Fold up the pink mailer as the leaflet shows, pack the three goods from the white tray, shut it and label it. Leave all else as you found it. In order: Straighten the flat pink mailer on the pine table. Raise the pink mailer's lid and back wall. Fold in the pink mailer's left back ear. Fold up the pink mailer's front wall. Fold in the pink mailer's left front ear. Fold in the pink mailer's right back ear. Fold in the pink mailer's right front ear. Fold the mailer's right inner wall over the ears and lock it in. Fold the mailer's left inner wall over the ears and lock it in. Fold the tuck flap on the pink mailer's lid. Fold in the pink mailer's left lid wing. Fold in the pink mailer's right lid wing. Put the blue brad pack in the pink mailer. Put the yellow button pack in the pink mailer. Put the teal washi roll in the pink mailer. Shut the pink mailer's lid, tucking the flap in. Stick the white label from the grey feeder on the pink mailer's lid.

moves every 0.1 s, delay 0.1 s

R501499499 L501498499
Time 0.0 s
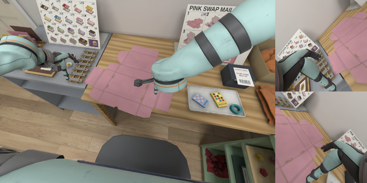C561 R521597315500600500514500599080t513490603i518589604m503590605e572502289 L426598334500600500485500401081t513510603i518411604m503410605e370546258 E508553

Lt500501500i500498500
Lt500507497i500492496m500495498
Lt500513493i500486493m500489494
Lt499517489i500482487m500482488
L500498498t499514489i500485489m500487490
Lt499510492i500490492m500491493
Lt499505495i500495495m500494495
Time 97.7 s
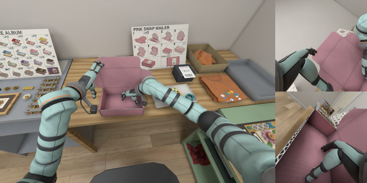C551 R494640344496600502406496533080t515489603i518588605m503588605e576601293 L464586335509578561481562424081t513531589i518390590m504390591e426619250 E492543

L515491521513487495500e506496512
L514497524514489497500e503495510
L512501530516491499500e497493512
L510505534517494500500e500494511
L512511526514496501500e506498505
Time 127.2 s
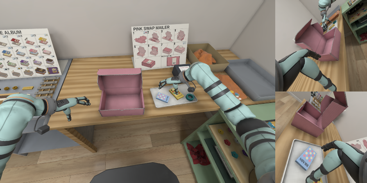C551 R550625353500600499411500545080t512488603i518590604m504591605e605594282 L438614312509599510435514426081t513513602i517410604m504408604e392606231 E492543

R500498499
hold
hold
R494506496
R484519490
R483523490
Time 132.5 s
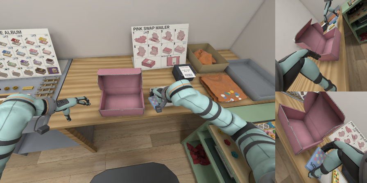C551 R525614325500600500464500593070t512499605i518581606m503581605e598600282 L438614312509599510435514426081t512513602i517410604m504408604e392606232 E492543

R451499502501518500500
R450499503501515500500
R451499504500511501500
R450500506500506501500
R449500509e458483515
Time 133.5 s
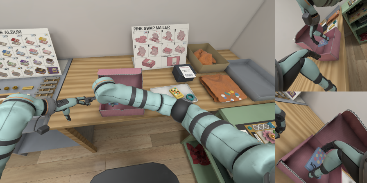C551 R472618334501600500495500600070t512499605i518581606m503582605e546590300 L438615312509599510435514426081t512513602i517410604m504408604e393606231 E492543

R498545503e500509495
R503539501
R503527501
R502513500
hold
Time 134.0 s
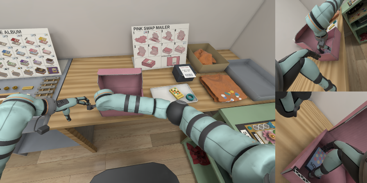C551 R468637336500600500495500600070t512499605i518581606m503581605e543593298 L438614312509599510435514426081t512513602i517410604m504408604e392606231 E492543

hold
R501499499
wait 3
L502498499
hold
hold
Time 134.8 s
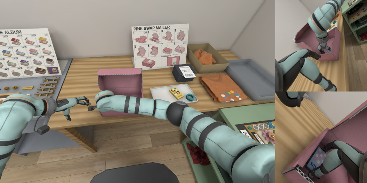C551 R468638336500600500495500600070t512499605i518581606m503581605e544593298 L438614312509599510435514426081t512513602i517410604m504408604e393606231 E492543

Rt501510501
Rt500505501i500497501m500498501
Rt500499500i500501500m500501500
hold
Rt500499500i500501500m500502500
Rt500498500i500502500m500502500
Rt500497500i500503500m500503500
Rt500495499i500504499m500505500
Ri500503499
hold
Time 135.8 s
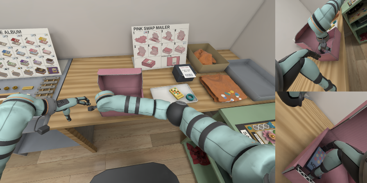C551 R468638336500600500495500600080t512493604i518586605m503587605e544593298 L438614312509599510435514426081t512513602i517410604m504408604e393606231 E492543

hold
Rt500499500
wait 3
R501489499
R501476499
R501463499
R501452499e497486508
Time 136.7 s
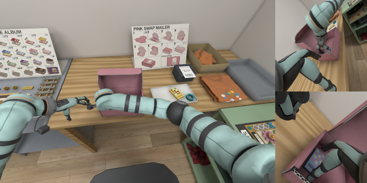C551 R468634336500600500494500600080t512491604i518588604m503589605e544592299 L438614312509599510435514426081t512513602i517410604m504408604e393606231 E492543

R501461499e497486508
R501482499e498493504
Re499499501
L501498500
hold
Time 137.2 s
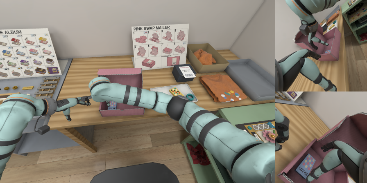C551 R468620336500600500494500600080t512491604i518588604m503589605e543588301 L438614312509599510435514426081t512513602i517410604m504408604e393606231 E492543

hold
R502498499
R503499499
hold
hold
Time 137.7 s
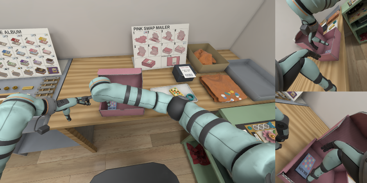C551 R469620336500600500495500600080t512491604i518588604m503589605e543588301 L438614312509599510435514426081t512513602i517410604m504408604e393606232 E492543

R504498498m500499500
R521495490t501495498i500505498m500505498
R539492482t501493497i500507497m500506497
R548492479i500506497
R550493481e541514493
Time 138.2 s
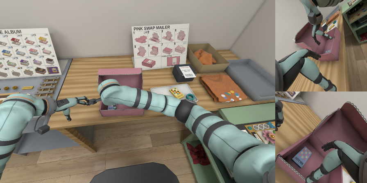C551 R480618331499600500494500600080t513486602i518593602m503593603e551592300 L439614312509599510435514426081t512513602i517410604m504408604e393606232 E492543

R551494485e543509493
R551494488m500501500
R552495491499497499500
R553496494499494499500
R554497497500492499500
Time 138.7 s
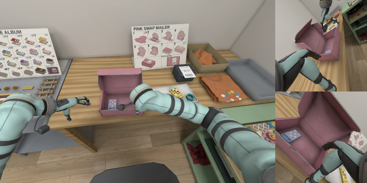C551 R510615325499600500490500599080t513484601i518595601m503595602e582597294 L438614312509599510435514426081t512513602i517410604m504408604e393606232 E492543

R554497499500491499500
R553497502500491500500
R551498507500491500500
R548499515500492499500
R545499523500493499500
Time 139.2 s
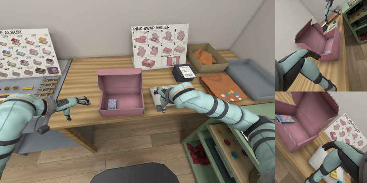C551 R537615328500600500473500596080t513484601i518595601m503595602e612588280 L438614312509599510435514426081t512513602i517410604m504408604e392606232 E492543

R541500530500493500500
R539501534500494500500
R537502536500494500500
R536502536500494500500
R535503536501493500500
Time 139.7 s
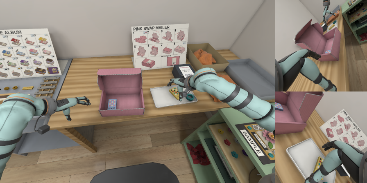C551 R557616345500600499463501593080t513484601i518595601m503595602e621580274 L438614312509599510435514426081t512513602i517410604m504408604e392606232 E492543

R535506534501493500500e497501503
R533517524501494499500
R528525513501495499500
R516518504
R505505500
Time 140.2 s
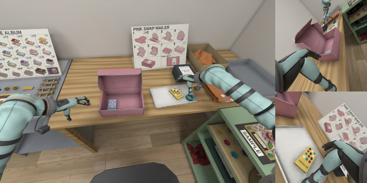C551 R574625358500600500453500588080t513484601i518595601m503595602e620581274 L438615312509599510435514426081t512513602i517410604m504408604e392606232 E492543

hold
hold
hold
hold
R498498499 L499499499
R497498499500499500500
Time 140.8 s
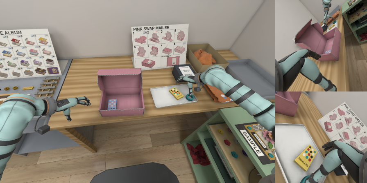C551 R574625358500600500453500588080t513484601i518595601m503595602e620582273 L438615312509599510435514426081t512513602i517410604m504408604e392606232 E492543

hold
hold
hold
R489512499t500501500i500499500m500499500
R480524500500499500500
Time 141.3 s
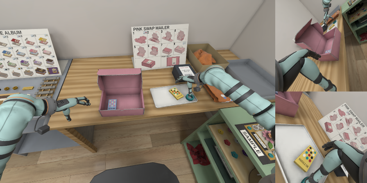C551 R572628358500600500452500588080t513484601i518594601m503595602e619584274 L438615312509599510435514426081t512513602i517410604m504408604e392606232 E492543

R484522500
R493516500500499500500
R498513499
R499512498 L500498498
R500507498
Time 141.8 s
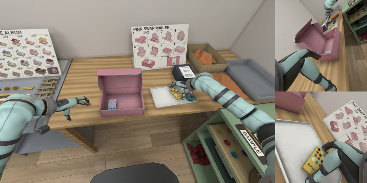C551 R568638359500600499451500587080t513485601i518594601m503594602e615589275 L438615312509599510435514426081t512513602i517410604m504408604e392606231 E492543

hold
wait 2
Rt499504503i500498502m500496503
hold
Rt500505502i500496502m500495502
Rt500507503i500494503m500494501
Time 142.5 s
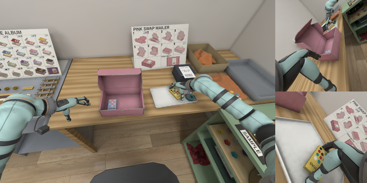C551 R568639359500600500451500587080t513487602i518593602m503592604e615590275 L438615312509599510435514426081t512513602i517410604m504408604e392606231 E492543

Rt500508502m500494500
Rt500503501m500494500
Rt500499500i500499500m500499500
Rt500504501i500497501m500498501
Rt500511503i500495502m500498501
Rt500512503m500497501
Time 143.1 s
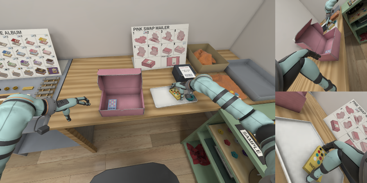C551 R568639359500600500451500587080t513490603i518589604m503587605e615590275 L438615312509599510435514426081t512513602i517410604m504408604e392606231 E492543

R500497500t500514503i499491503m500493500
R500494500
R500488499
R500479499
R500479499i500492502
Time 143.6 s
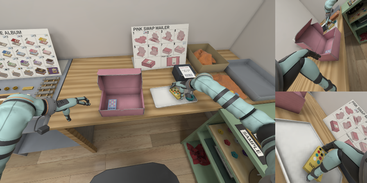C551 R568636359500600500451500587080t513492604i518588605m503586605e615589275 L438615312509599510435514426081t512513602i517410604m504408604e392606231 E492543

R499488499
R500496499
hold
hold
hold
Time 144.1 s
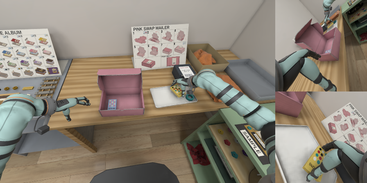C551 R568631359500600500451500587080t513492604i518587605m503586605e616586275 L438615312509599510435514426081t512513602i517410604m504408604e392606231 E492543

R492480490500503500500
R483464480500506500500
R476467471500507500500e507492497
R470477465500508500500e503499498
R467483462500508500500e499502500
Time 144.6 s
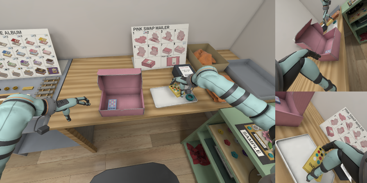C551 R560620349500600500459500591080t513492604i518587605m503586605e619582274 L438614312509599510435514426081t512513602i517410604m504408604e392606231 E492543

R466486462500507500500
R463489463500506500500
R461492466499506500500
R457493471499507500500
R454495478500508500500
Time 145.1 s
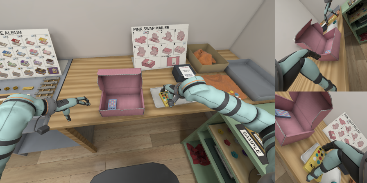C551 R537614329500600500473500596080t513492604i518587605m503586605e612587281 L438615312509599510435514426081t512513602i517410604m504408604e392606232 E492543

R451497486500508501500
R449498493499508501500
R449499498499509500500
R449499501500509500500e440511521
R450500504501507500500
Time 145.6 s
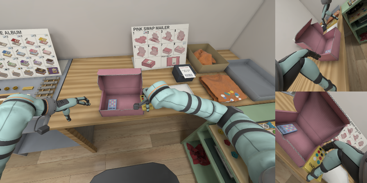C551 R510614326500600499489501599080t513492604i518587605m503586605e583595296 L438615312509599510435514426081t512513602i517410604m504408604e392606231 E492543

R451500509501505500500
R453501514500503501500
R456504518
R466514519
R478526517
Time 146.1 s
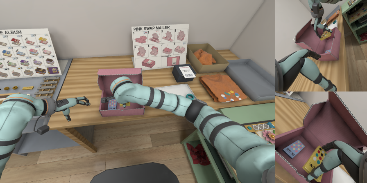C551 R486617333501600499494501600080t513492604i518587605m503586605e561593300 L438615312509599510435514426081t512513602i517410604m504408604e393606231 E492543

R491538511
R500544504e503508495
R503538501t499513503i500494502e505507495
R503527500e503506496
R502513500
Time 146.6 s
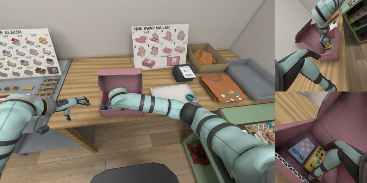C551 R482637337500600499494501600080t513492604i518588605m503586605e557595299 L438614312509599510435514426081t512513602i517410604m504408604e392606231 E492543

R501504499
R501500499
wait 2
Rt502513503
hold
L502498500
hold
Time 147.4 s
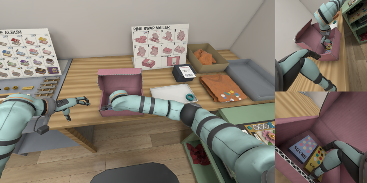C551 R482639337500600500494500600080t512492604i518588605m503586605e557596298 L438614312509599510435514426081t512513602i517410604m504408604e392606232 E492543

hold
hold
R501498499
hold
hold
hold
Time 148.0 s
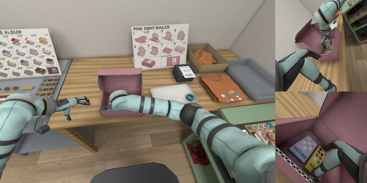C551 R482638337500600499494501600080t512492604i518588605m503586605e557596298 L438614312509599510435514426081t512513602i517410604m504408604e392606232 E492543

R501499499t501508502i499496501m500496500
Rt500501500i500499500m500499500
Rt500499500i500501500m500501500
Rt500499500i500502500m500502500
Rt500499500i500503499m500503500
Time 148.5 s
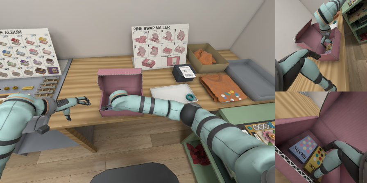C551 R482638337500600500494500600080t513490603i518589604m503587605e558596298 L438614312509599510435514426081t512513602i517410604m504408604e392606232 E492543

Rt500499500i500503499m500503500
Rt500496498i500505497m500506498
Ri500503498
Ri500501499
Rt500498499
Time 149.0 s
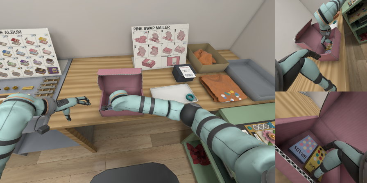C551 R482639337500600499494500600080t512486601i518591603m503593604e558596298 L438614312509599510435514426081t512513602i517410604m504408604e392606232 E492543

hold
Rt501500500i500503498
Rt500501500i500504497
Ri500504498
Ri500503498
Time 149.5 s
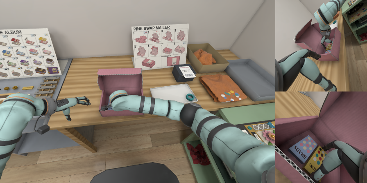C551 R482639337500600500494500600080t513486601i517590604m503594603e557596298 L438614312509599510435514426081t512513602i517410604m504408604e392606232 E492543

hold
R501493500
R501481500
R501467499
R501455499e497488508
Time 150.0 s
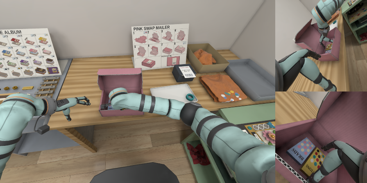C551 R482633337500600499494501600080t512486601i517590604m503594603e557595299 L438614312509599510435514426081t512513602i517410604m504408604e392606232 E492543

R501456499e496487509
R501475499
hold
hold
hold
hold
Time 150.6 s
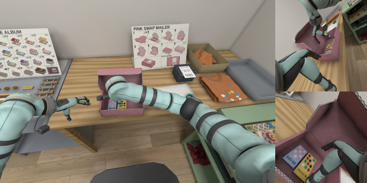C551 R482620337500600499494500600080t512486601i517590604m503594603e556591301 L438614312509599510435514426081t512513602i517410604m504408604e392606232 E492543

R502498499
R503499499
R503499499
hold
hold
R518494486i500501500m500499501
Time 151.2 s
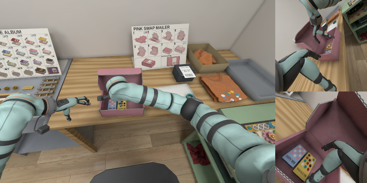C551 R483620337500600500494500600080t512486601i517590604m503594603e557591301 L438614312509599510435514426081t512513602i517410604m504408604e392606232 E492543

R536490473t500506503i500492502m500493502
R545489472t500511503i500488501m500488502
R548491477t500511503m500488501
R550493485500498499500t500510502i501490500m500489501
R551495492500495499500t500505500i501489500m500488500e554493489
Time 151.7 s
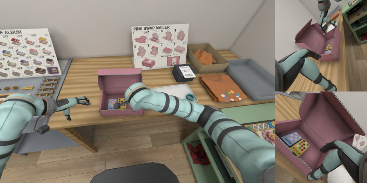C551 R502616326499600500493500600072t513496604i517578605m503582605e572597297 L438614312509599510435514426081t512513602i517410604m504408604e392606232 E492543

R553496497499494499500t500509500i500487500m500488500e558488485
R554497500499494499500t500511500i500488500m500488500e558486479
R553498504500493500500t500511500i500489500m500488500e555484475
R552498507500494500500t500511500i500495500m500488500
R551499512500495499500t500510500i500495500m500495500
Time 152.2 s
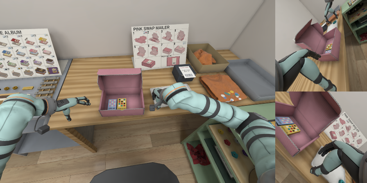C551 R534615327500600500480500598039t513510605i518561605m503563605e608589283 L438614312509599510435514426081t512513602i517410604m504408604e392606232 E492543

R549499517500496499500t500510500m500495500
R547500520500496500500t501508499i500492499m500496499
R546500522500496500500t500501500i500499500m500498500
R546500524500496500500t500501500i500499500
R545500525500497500500t500501500i500503500
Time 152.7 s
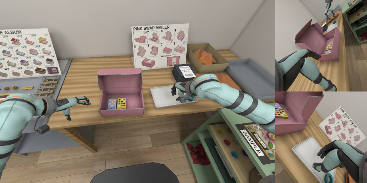C551 R557615337500600499473501596025t513519604i518556605m503558605e623579272 L438614312509599510435514426081t512513602i517410604m504408604e392606232 E492543

R544502526501497500500t500502500i500502500
R544503526501496500500e505495493
R544503525501495499500e502498496
R543506522500495499500
R538516515500496499500
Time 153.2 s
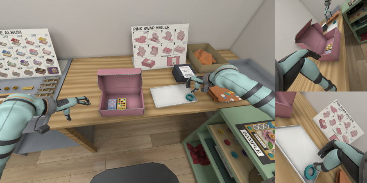C551 R582618351500600499466500594025t513520604i518558605m503558605e628573266 L438614312509599510435514426081t512513602i517410604m504408604e392606232 E492543

R531524508501497499500
R517517503
R505505499
hold
R499498499
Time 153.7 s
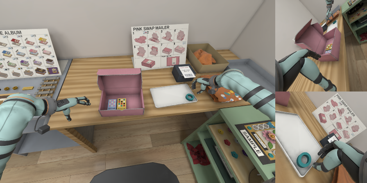C551 R592626354500600500462500593025t513521604i518558605m503558605e627576265 L438614312509599510435514426081t512513602i517410604m504408604e392606232 E492543

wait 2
R499498499 L499499499
R498498499
hold
R499498499
hold
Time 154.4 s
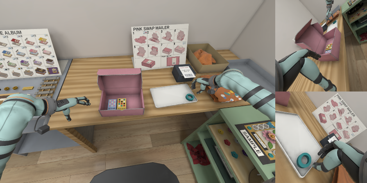C551 R592625355500600500462500593025t513521604i518558605m503558605e627576265 L438615312509599510435514426081t512513602i517410604m504408604e392606232 E492543

hold
R488511501
R478523503
R483522503
R492515501
R498513499
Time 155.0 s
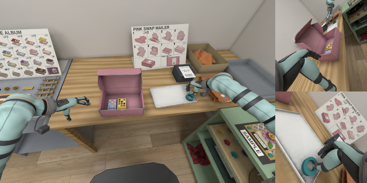C551 R586633356500600500462500593025t513521604i518558605m503558605e624582267 L438615312509599510435514426081t512513602i517410604m504408604e392606232 E492543

R500512498
R500506498
R499501499
hold
hold
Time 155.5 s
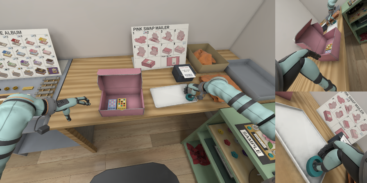C551 R585639356500600500462500593025t513521604i518558605m503558605e622585267 L438615312509599510435514426081t512513602i517410604m504408604e392606232 E492543

Rt500503500i500498500m500497500
Rt500505500i500496500m500495500
Rm500495500
R500498499t500504500i500496500m500495500
Rt500504500i500496500m500495500
Rt500504500i500496500m500495500
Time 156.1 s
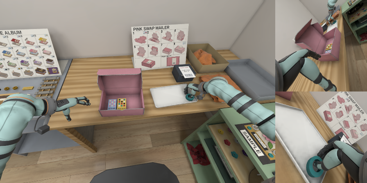C551 R586638356500600500462500593015t513526604i518554605m503552605e622585267 L438615312509599510435514426081t512513602i517410604m504408604e392606232 E492543

Rt500504500i500496500m500494500
Rt499504500i500496500m500494500
Rt499504500i500496500m500494500
Rt499500500i500495500m500500499
Ri500495500
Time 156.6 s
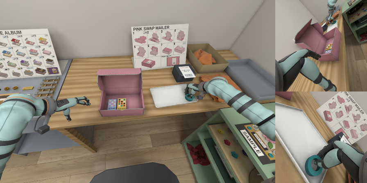C551 R586638356500600500462500593004t513530605i518548605m503545606e622585267 L438615312509599510435514426081t512513602i517410604m504408604e392606232 E492543

Rt500504499i500499500m500497499
Rt501510497i500498498m501495499
Rt502514495i499496497m501493498
R500498499t501515495i499493497
R500495499
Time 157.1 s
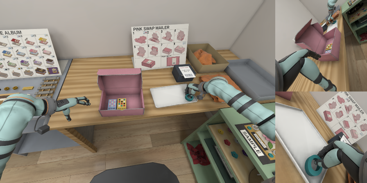C551 R586638356500600500462500593002t514531604i518547605m504545606e622585267 L438615312509599510435514426081t512513602i517410604m504408604e392606232 E492543

R500491499t500512496m500494497
R499482499
R499477499500499500500
R500483499
hold
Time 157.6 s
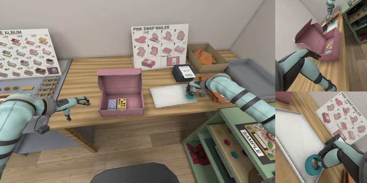C551 R585631356500600500462500592002t514531604i517547605m503545606e624581268 L438615312509599510435514426081t512513602i517410604m504408604e392606232 E492543

hold
hold
R492481491500502500500
R482465481500504500500
R471468475500505500500e506489497
